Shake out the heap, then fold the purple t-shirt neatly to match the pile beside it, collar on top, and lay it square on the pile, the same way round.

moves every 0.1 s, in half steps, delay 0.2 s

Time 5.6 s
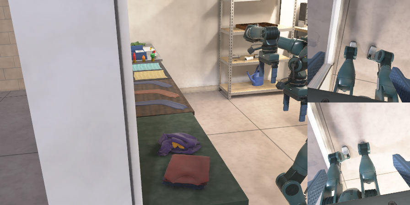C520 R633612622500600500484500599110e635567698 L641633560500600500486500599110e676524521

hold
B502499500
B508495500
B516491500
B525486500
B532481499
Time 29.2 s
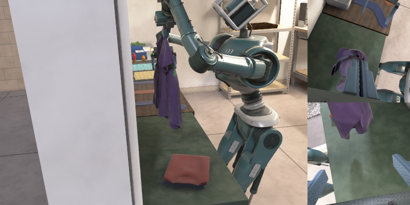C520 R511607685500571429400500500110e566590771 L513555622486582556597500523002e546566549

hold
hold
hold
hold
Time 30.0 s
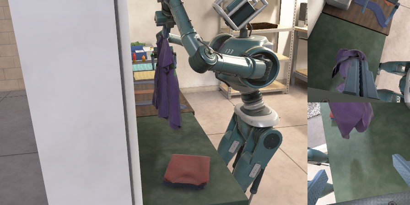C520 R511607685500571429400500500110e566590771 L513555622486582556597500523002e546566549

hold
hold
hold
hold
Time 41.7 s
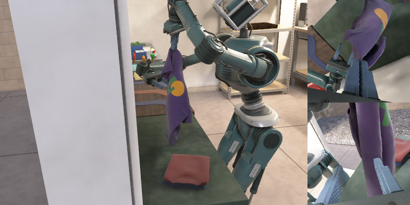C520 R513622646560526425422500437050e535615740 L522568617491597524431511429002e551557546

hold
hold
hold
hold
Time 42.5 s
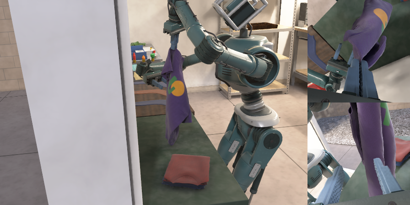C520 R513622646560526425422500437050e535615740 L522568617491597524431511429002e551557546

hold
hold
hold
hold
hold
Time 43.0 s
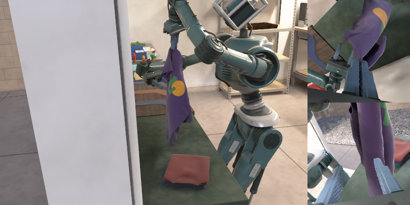C520 R513622646560526425422500437050e535615740 L522568617491597524431511429002e551557546

hold
hold
hold
hold
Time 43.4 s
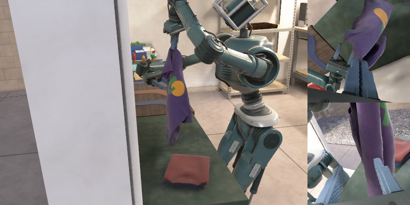C520 R513622647560526425422500437050e535615740 L522568617491597524431511429002e551557546

hold
hold
hold
hold
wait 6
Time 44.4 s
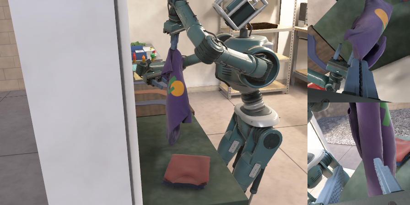C520 R513622646560526425422500437050e535615740 L522568617491597524431511429002e551557546

hold
hold
hold
hold
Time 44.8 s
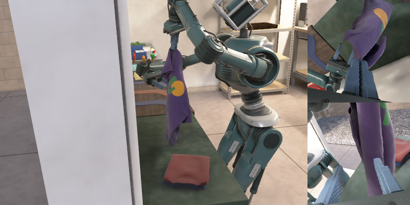C520 R513622646560526425422500437050e535615740 L522568617491597524431511429002e551557546

R506500499500506500495
R516502496500510500500
R527504494500516500500
R532506492500522500500
R535506492500524500500
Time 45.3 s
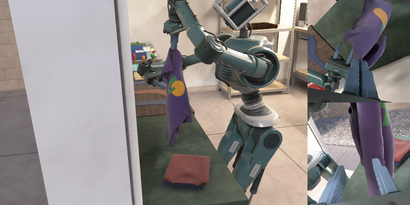C520 R515622646557526422419500441045e538615744 L522568617491597524431511429002e551557546

R536506491499524498500
R535504492499524498500
R535506492500524500500
R535506492500524500500
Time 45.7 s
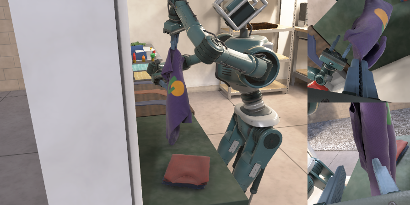C520 R523623644540525412409500459045e547616753 L522568617491597524431511429002e551557546

R534508491500524500500
R528506485500518500500
R524508478500512500500e504490507
R518510470e489498492
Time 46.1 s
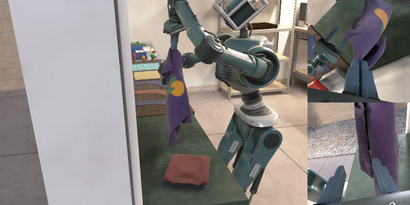C520 R529625642526526407404500473045e553614759 L522568617491597524431511429002e551557546

R513510465e481508483
R505508463
R495508466
R487506477
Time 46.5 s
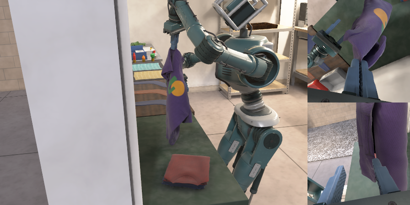C520 R533627635523525406403500476045e550615756 L522568617491597524431511429002e551557546

R484504488
R488500495
hold
hold
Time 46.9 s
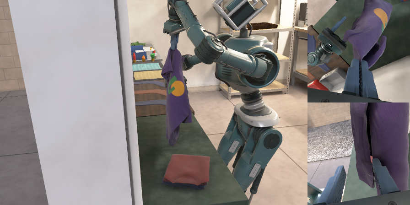C520 R530627631523525406403500476045e547617753 L522568617491597524431511429002e551557546

hold
hold
hold
hold
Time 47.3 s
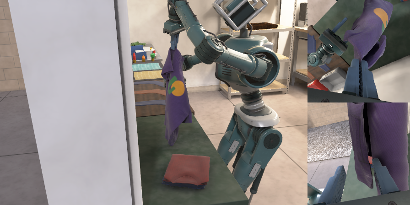C520 R530627631523525406403500476045e547617752 L522568617491597524431511429002e551557546

hold
hold
hold
hold
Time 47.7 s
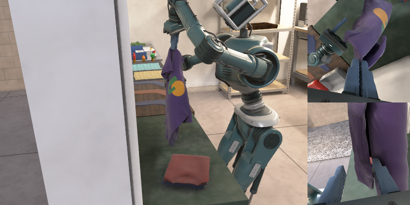C520 R530627631523525406403500476045e547617753 L522568617491597524431511429002e551557546

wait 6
R505502493502502499500
R507506484
R507506480
R507506480
R505506479
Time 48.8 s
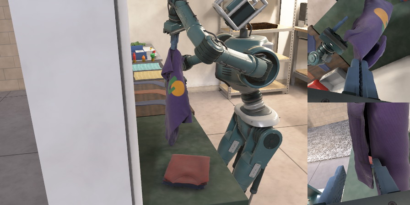C520 R531628629522526406403501477045e546617751 L522568617491597524431511429002e551557546

R505506479
R503506480
R503506480
hold
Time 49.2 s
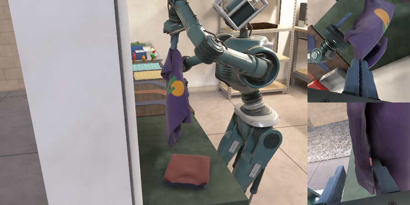C520 R532629624522526406403501477045e543619748 L522568617491597524431511429002e551557546

hold
R500500500
hold
hold
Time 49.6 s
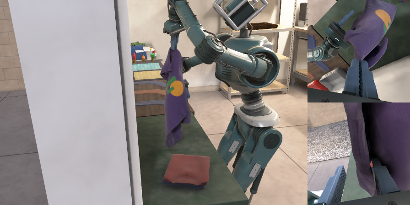C520 R532630623522526406403501477045e542619747 L522568617491597524431511429002e551557546

hold
hold
hold
hold
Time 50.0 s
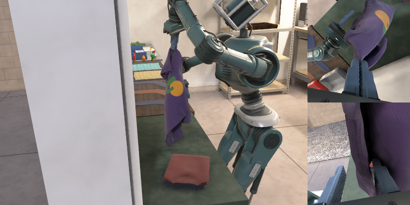C520 R532630622522526406403500477045e542619747 L522568617491597524431511429002e551557546

hold
hold
hold
hold
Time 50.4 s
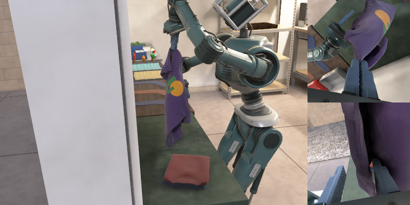C520 R532630622522526406403500477045e542619747 L522568617491597524431511429002e551557546

hold
hold
hold
hold
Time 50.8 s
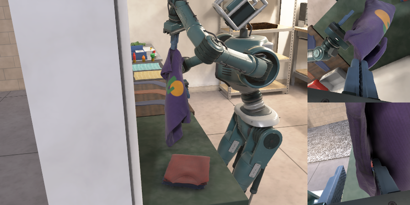C520 R532630622522526406403500477045e542619747 L522568617491597524431511429002e551557546

hold
R500500500500500500460
R500500500500500500460
R500500500500500500460
R500500500500500500467
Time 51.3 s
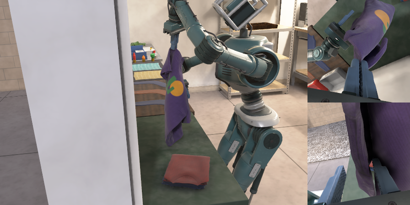C520 R532630622522526406403500477037e542619747 L522568617491597524431511429002e551557546

hold
hold
hold
hold
